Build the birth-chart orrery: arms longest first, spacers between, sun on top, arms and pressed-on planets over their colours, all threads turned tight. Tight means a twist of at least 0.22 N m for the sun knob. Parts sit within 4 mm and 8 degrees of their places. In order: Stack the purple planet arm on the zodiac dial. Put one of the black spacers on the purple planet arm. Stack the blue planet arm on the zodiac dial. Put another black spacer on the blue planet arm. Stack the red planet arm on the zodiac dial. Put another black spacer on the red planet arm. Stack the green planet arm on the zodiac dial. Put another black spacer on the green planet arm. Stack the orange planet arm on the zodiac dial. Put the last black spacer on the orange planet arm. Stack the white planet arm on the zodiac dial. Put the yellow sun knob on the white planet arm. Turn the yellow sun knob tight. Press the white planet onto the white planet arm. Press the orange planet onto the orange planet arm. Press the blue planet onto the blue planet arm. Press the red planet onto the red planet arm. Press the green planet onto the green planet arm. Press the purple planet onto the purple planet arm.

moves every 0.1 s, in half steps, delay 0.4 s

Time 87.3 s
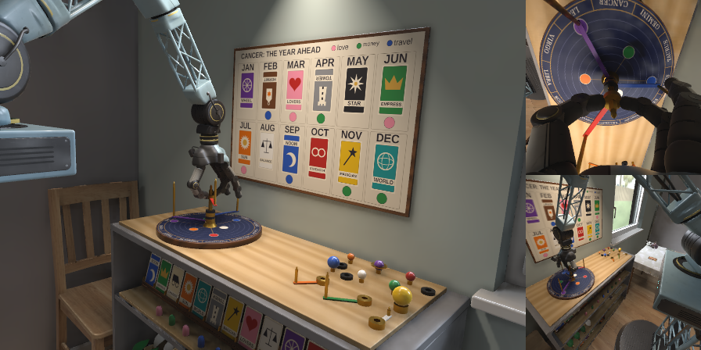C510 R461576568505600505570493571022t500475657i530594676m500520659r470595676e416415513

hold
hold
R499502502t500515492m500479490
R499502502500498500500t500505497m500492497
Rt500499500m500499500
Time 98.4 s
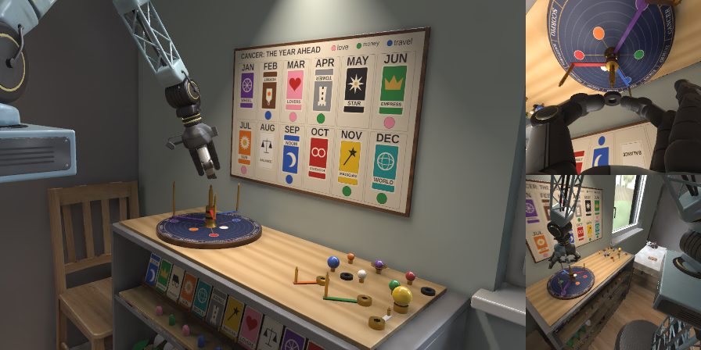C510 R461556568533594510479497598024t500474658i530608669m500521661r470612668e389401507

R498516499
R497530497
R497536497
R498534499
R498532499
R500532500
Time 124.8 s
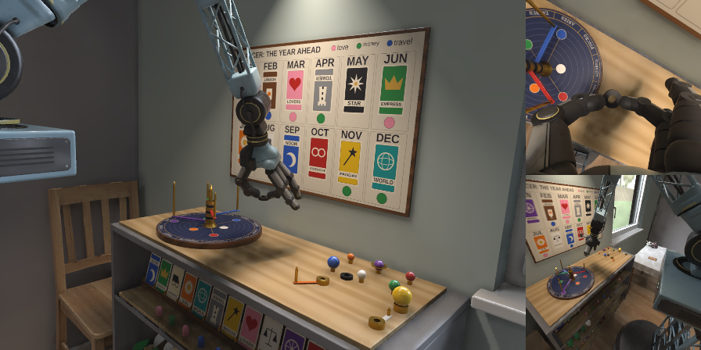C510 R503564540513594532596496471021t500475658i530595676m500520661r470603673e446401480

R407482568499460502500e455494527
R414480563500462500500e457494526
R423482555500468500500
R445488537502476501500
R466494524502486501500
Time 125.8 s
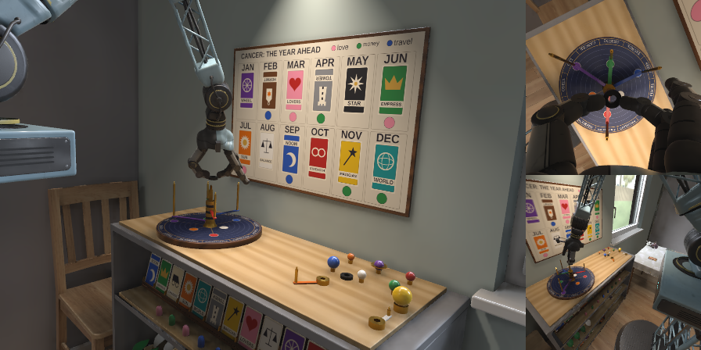C510 R463556567494594534596496528021t500475658i530595676m500520661r470604673e428396489

hold
hold
Rt500502499i500502499r500497502
hold
hold
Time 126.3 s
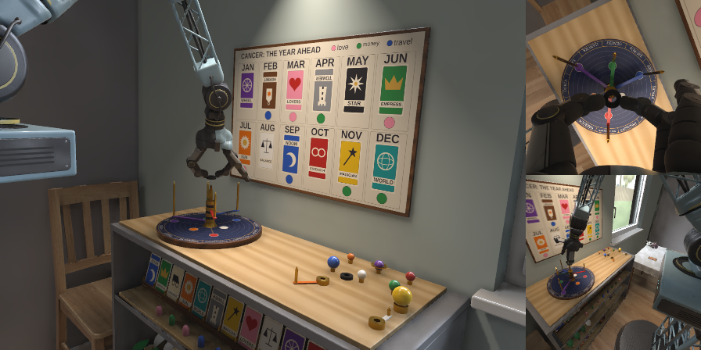C510 R462555568493594534596497529021t500475658i530607670m500520661r470613666e428397489

R500518500
R500534500
R500542500
R500534500
R501532498
R500532500
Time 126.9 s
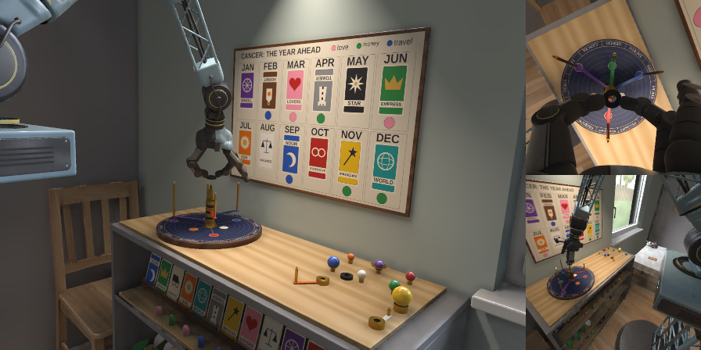C510 R462556568493594534596496529022t500475658i530610668m500520661r470610668e428397489

R500540500
R500542500
R500538500
R500530500
R500520500
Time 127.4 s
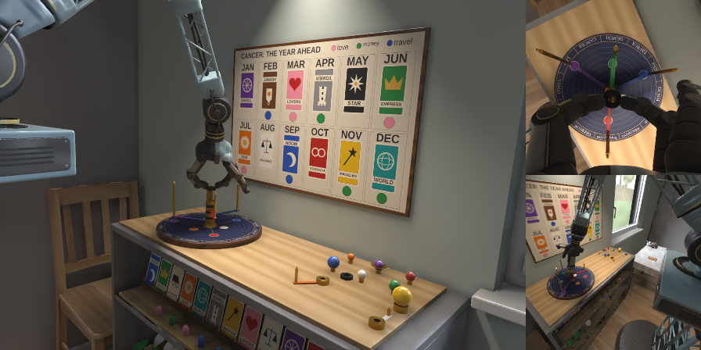C510 R462567568493594534596497529022t500475658i530610668m500520660r470610668e436404492

R500512500
hold
hold
Rt500501500m500498500
Rt500500501m500499500
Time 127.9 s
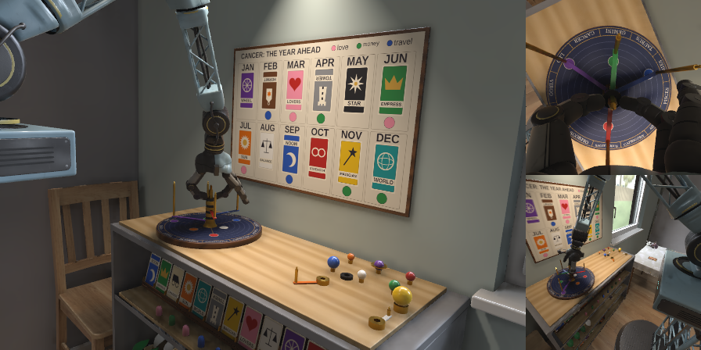C510 R462575568493594534596497529022t500475658i530610668m500520660r470610668e441409494

Rt500499500m500501500
hold
Rt500498500m500502500
R500498500t500498500m500502500
R500474500t500494500i500501499m500506500r500501499
R500444500t500494500i500508495m500508500r500507495
R500418500t500497500i500511492m500506500r500511492
R502412494i500510492r500511492
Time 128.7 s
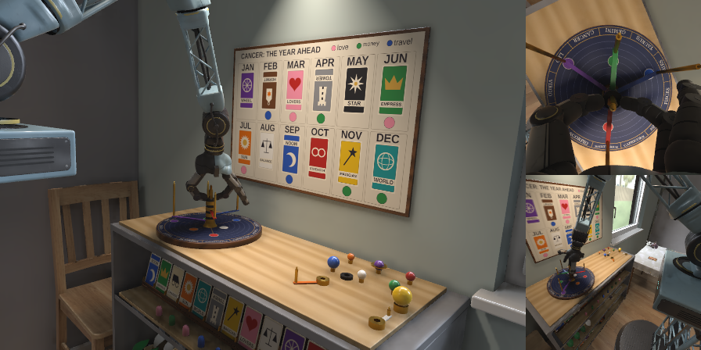C510 R462575568493594534596497529024t500473658i530610668m500521660r470610668e441409494

R520426477497508500500t500501500r500508494
R540450453494518500500i500505496r500504496
R557486433493524499500i500503497r500502498e482482490
R568516421490528499500i500505496r500502498e501500498
R572532419490530499500i500505496r500503497e516510503
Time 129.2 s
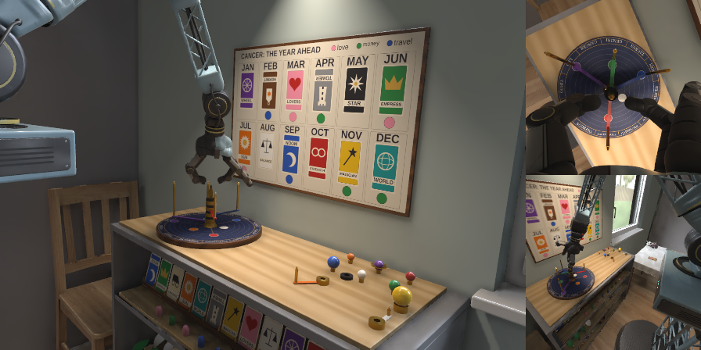C510 R462559567493594534596496528036t500469658i530618663m500528660r470621660e432400490

R575534419490532499500i500505496r500505496
R573534415490530499500i500504496
R572534417489530501500r500503497
R573534418490530502500i500502498
R573534418490530502500i500504496
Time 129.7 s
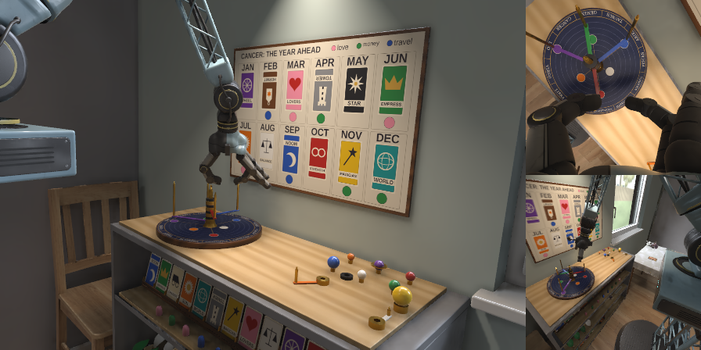C510 R480559547502596528600497503036t500469658i530623659m500528660r470622660e431396487

R572534417490530502500
R572534419490530502500
R573534418490532502500
R575534416492532503500
R573534418492530503500
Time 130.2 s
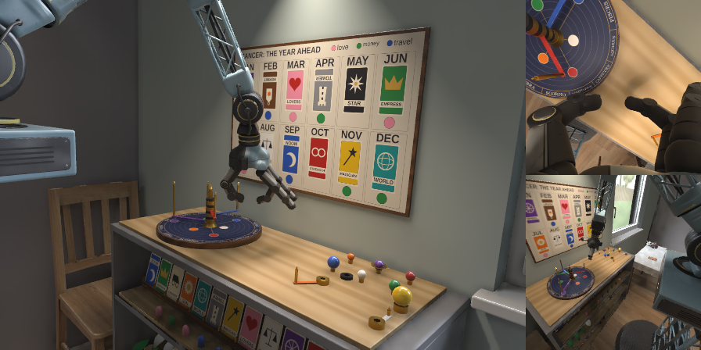C510 R497567528505598519598499479036t500469658i530622660m500528660r470625657e438401487

R573534418492530503500e538548514
R572534419492530503500
R572532419492530503500
R574532416493530505500
R573532418492530506500
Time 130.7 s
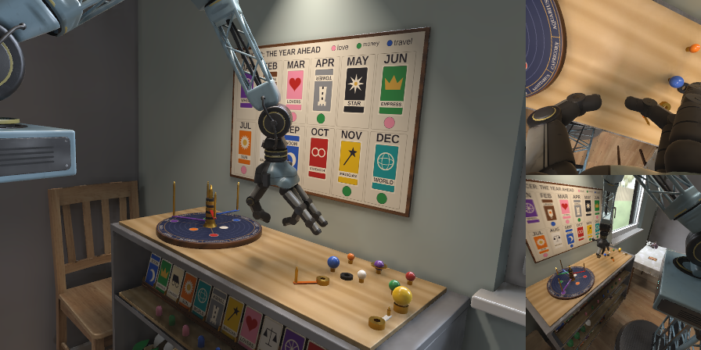C510 R518577505506599510587500451036t500469658i530622659m500528660r470625657e450413490

R567532425493528505500
R556526438496524505500
R540518453497518503500
R526510470499510502500
R513506485497506500500
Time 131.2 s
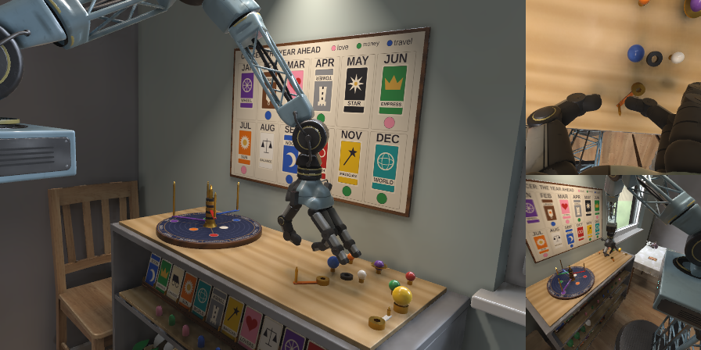C510 R536586485502600502571500430036t500469658i530622659m500528660r470625657e462427490

R507502492
hold
hold
hold
hold
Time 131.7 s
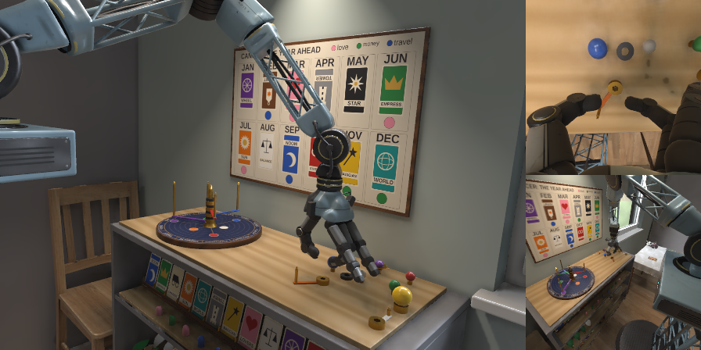C510 R543589477500600500564500423036t500469658i530622659m500528660r470625657e467433488

hold
R501524498500502500500
R501546496500504500500
R501560496
R503552497e519538503
R498538499e513530503
R500524500e507518501
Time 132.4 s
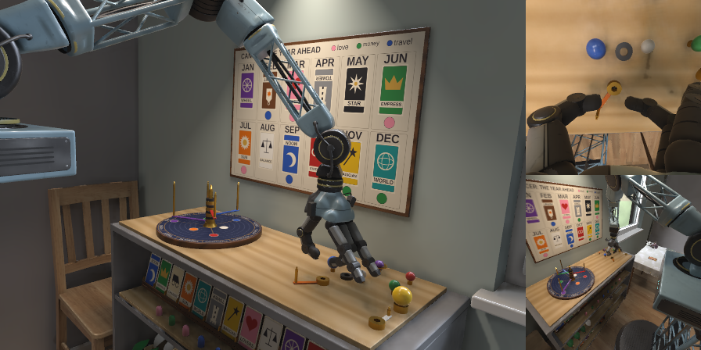C510 R543591477500600500564500423036t500469658i530622659m500528660r470625657e469436488

R500514500
R500508500
Rm500500501
hold
hold
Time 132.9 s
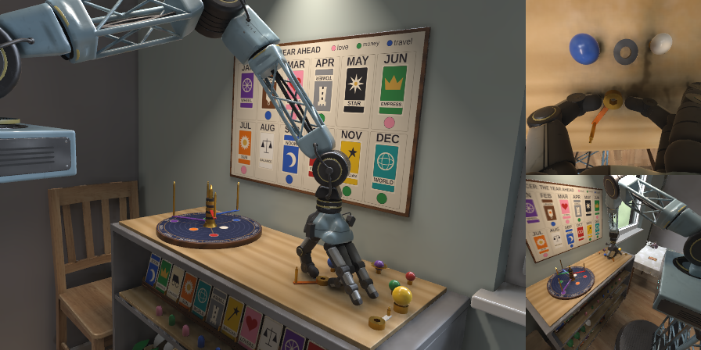C510 R543602476500600500563500422036t500469658i530622659m500528660r470625657e472443489

Rt500503501i500503497m500497501
R499502502t500505501m500496501
Rm500496501
Rt500504500m500495500
R498502499m500495500
Rt500498500m500499500
Rt500505497i500501499m500490495r500497503
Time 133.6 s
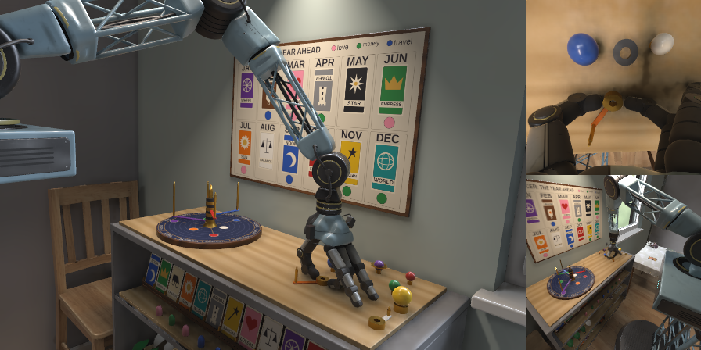C510 R543602476500600500563500422032t500471658i530622660m500526660r470625657e472442489

Rt500512493i500498502m500479488r500493506
Rt500518490i500494505m500472483r500493506
Rt500517491i500491507m500474485r500492506
Rt500518492i500490507m500473485r500492506
R499498502i500491507r500492506
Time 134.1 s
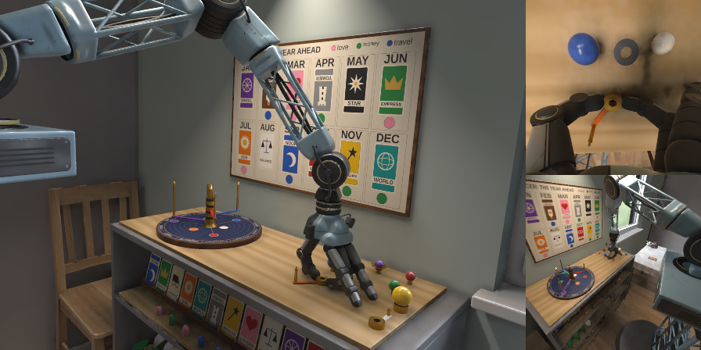C510 R543602476500600500563500422024t500474657i530621660m500522659r470624658e472442489

R499488502i500492506m500472484r500492506
R499474502i500492506r500492505
R500462500r500492505
R500460500r500492505
R500468500r500492505
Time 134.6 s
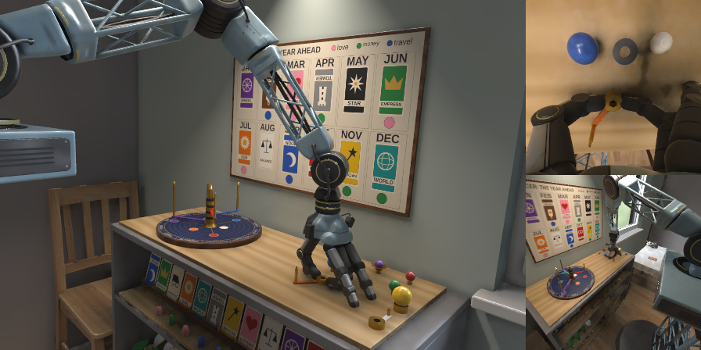C510 R543601476501600499563499422022t500476657i530614666m500521659r470614665e471442489

R500478500r500492505
R500488497
R500492500
R500496500
hold
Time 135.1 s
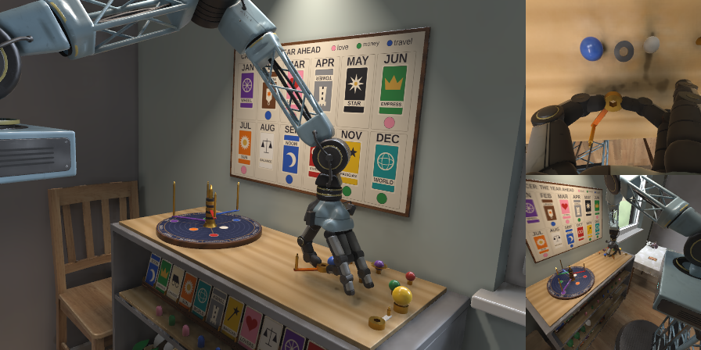C510 R543593477500600500563500422022t500476657i530609670m500521659r470602673e469436488

hold
R480488523500496500500
R460478547500492500500
R437468573500486500500
R427464579500484500500e432460542
R426462586500482500500e425458544
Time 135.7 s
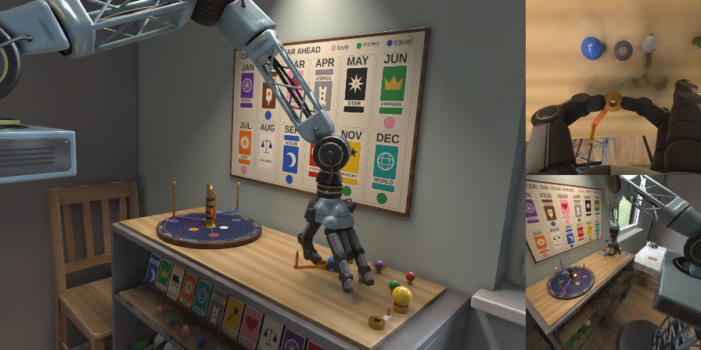C510 R543592476500600500563500422022t500476657i530609670m500521659r470599675e468434489

R424462585499482502500
R424462585499484502500
R425462584500484500500
R426460586500484500500
R426460586500482500500
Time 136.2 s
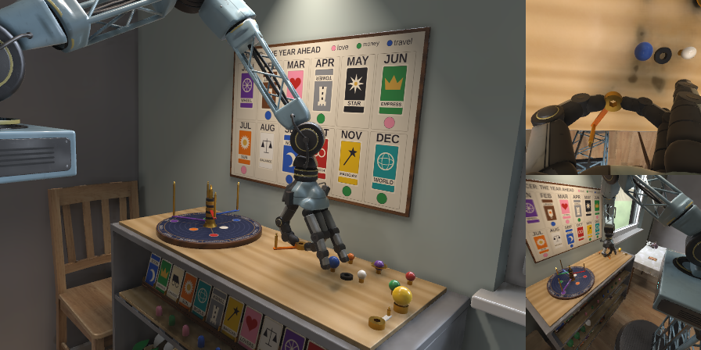C510 R528585493501600500571500430022t500476657i530609670m500521659r470599675e455426496

R426462586499482502500
R424462585499482502500
R424462585499484502500e421480524
R424462585500484500500e421480522
R426462586500484500500
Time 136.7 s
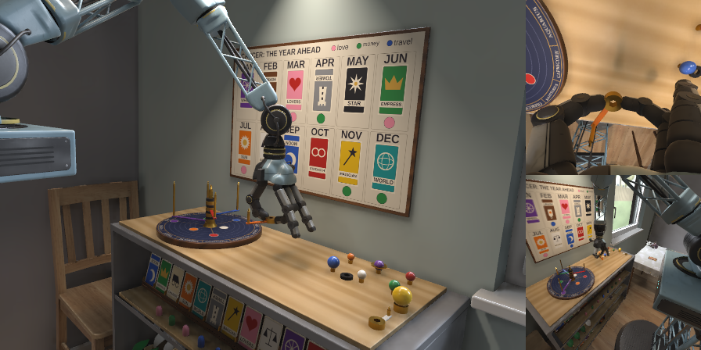C510 R507574517501600500582499443022t500476657i530609670m500521659r470599675e432415505

R427462585500482500500
R427462585500482500500
R424462585500484500500
R424462585500484500500
R425464584500482500500
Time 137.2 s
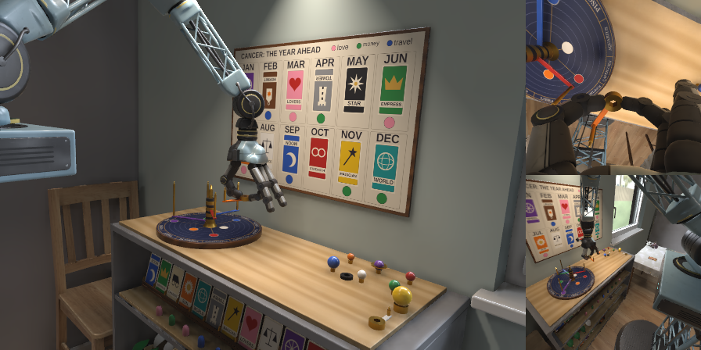C510 R488564539501600499589499455022t500476657i530609670m500521659r470599675e413410510

R434472577500484500500
R443484567499486502500e457508513
R461504546
R480518523502496501500
R496520505
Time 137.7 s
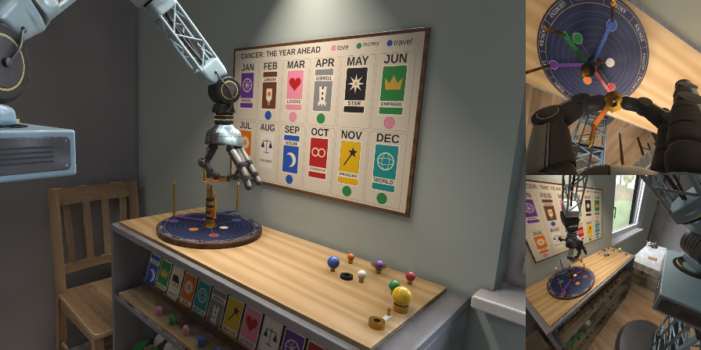C510 R470556558502600500595498468022t500476657i530609670m500521659r470599675e400407511

R501512498
R500504500500500500500
hold
hold
hold
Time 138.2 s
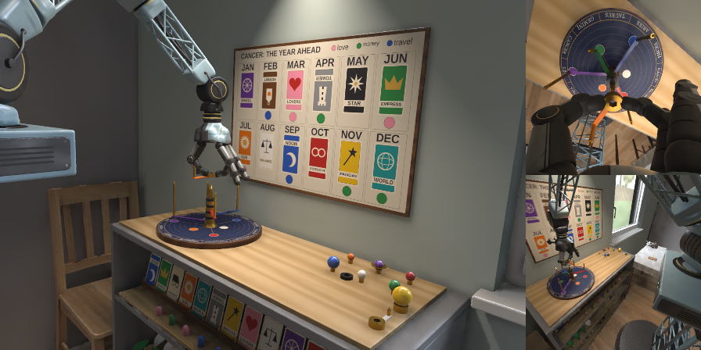C510 R462557568502600500597498475022t500476657i530608670m500521659r470599675e394410514

hold
hold
R500516497502500501500
R501532498502498504500
R501540498
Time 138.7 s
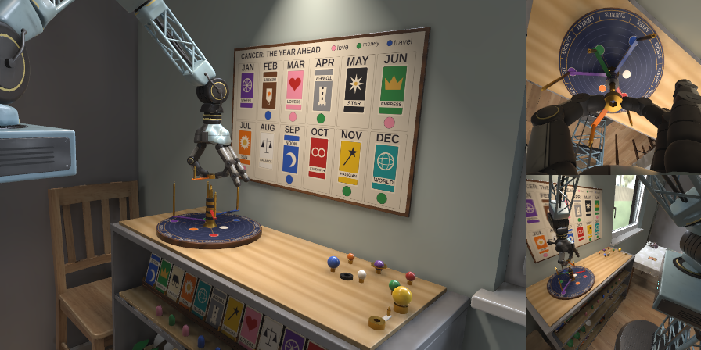C510 R462557568502600500597498475022t500476657i530608670m500521659r470599675e394410514

R502534501
R498530499
R498528499
R501532498
R501536498
R502532501
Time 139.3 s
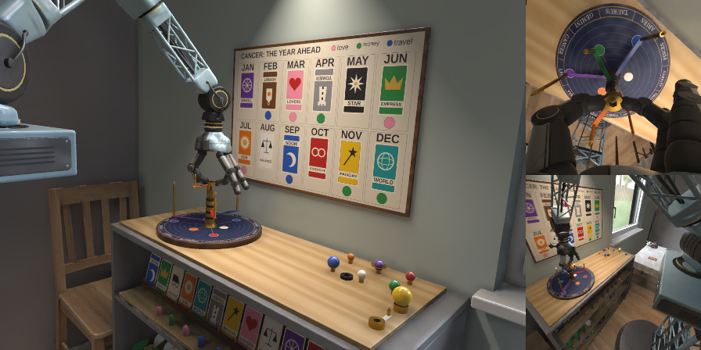C510 R461565568500600500597500476022t500476657i530608670m500521659r470599675e398414517

R502526501
R502516501
R502510501
hold
hold
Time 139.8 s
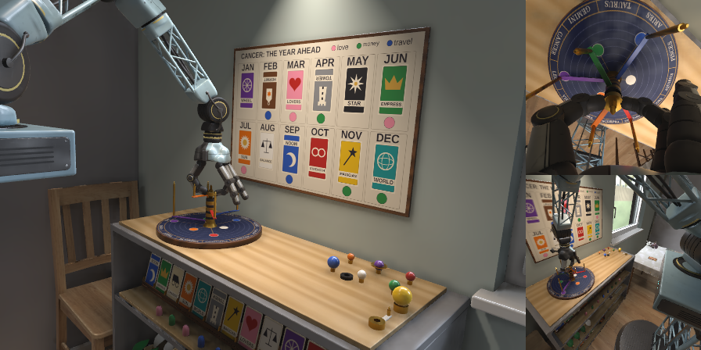C510 R461573568500600500597500475022t500476657i530608670m500521659r470599675e400419520

Rt500509496m500484492
Rt500500501m500499500
Rt500499500m500500501
hold
Rt500500499m500501500
R500498500t500499499
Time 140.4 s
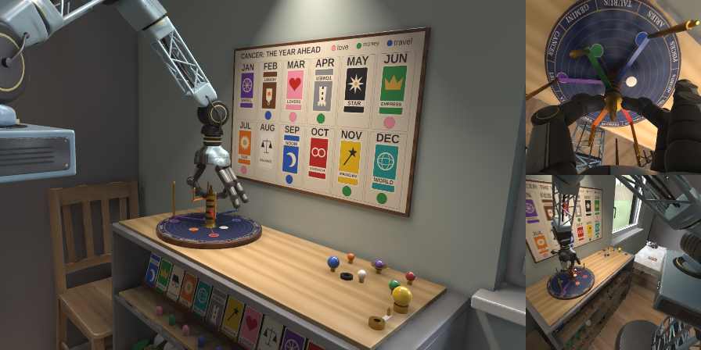C510 R461574568500600500597500475022t500476657i530608670m500521659r470599675e400419520

R500474500t500496500i500501499m500505499r500502499
R501444498t500495500i500508494m500505499r500513492
R503418497t500496501i500512491m500504500r500519488
R509414489500496500500t500499501i500511492r500519487e482450466
R535440469503484500500i500509493r500512491e513456464
